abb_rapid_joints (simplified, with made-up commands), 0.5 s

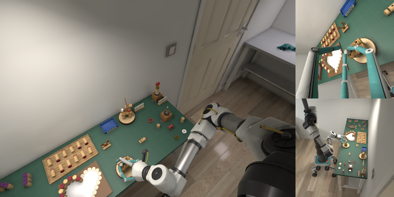R joints 41 34 -107 121 -20 -78 -85, 451 20 110, 74 20 -64, -62 -17 -77, 23, tips 0 -23 199, 14 7 200, -14 8 200. Torso joints 510. Base. Camera 163 111 940, 46 -46 -76, -70 -71 0
MoveAbsJ [41.4,34.5,-106.7,121.0,-19.8,-78.4,-85.3], v10, fine, tool0;
g_MoveTo 23.5;
Set_thumb [0.0,-22.8,199.2];
Set_index [14.0,7.4,200.2];
Set_middle [-13.7,7.9,200.2];
Set_torso [510.1];
Set_base [0.0,0.0,0.0];

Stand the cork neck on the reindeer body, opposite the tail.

MoveAbsJ [42.9,34.8,-106.8,123.7,-18.4,-80.2,-86.0], v30, fine, tool0;
g_MoveTo 31.5;
Set_thumb [0.0,-22.1,199.2];
Set_index [18.9,10.3,199.3];
Set_middle [-18.6,10.9,199.3];
